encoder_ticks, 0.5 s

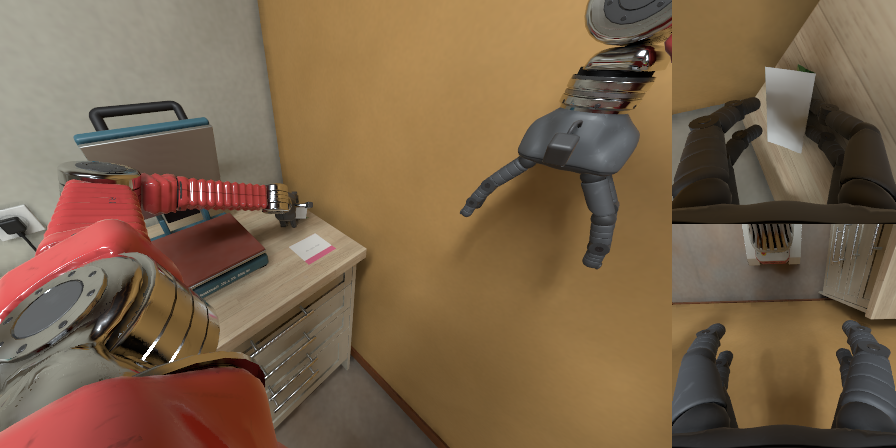R joints 102 -3 -66 73 93 -115 -12, 464 85 1227, 0 0 -100, 0 100 0, 126, tips 18 -74 147, 18 74 147, -18 74 147, -18 -74 147. L joints 107 94 -127 101 29 -50 86, 459 721 956, 51 57 -64, -43 -48 -77, 53, tips 19 34 146, 18 -34 147, -18 -35 147, -18 35 147. Torso joints 479. Camera 84 65 1420, 55 60 -58, 74 -67 0
3214,2016,1297,2873,3111,736,1916,126,18,-74,147,18,74,147,-18,74,147,-18,-74,147,3267,3123,606,3195,2384,1473,3022,53,19,34,146,18,-34,147,-18,-35,147,-18,35,147,479

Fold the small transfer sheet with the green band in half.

3214,2015,1296,2872,3111,736,1916,126,18,-74,147,18,74,147,-18,74,147,-18,-74,147,3212,3154,669,3265,2372,1425,3074,53,19,34,146,18,-35,146,-18,-34,147,-18,35,147,479
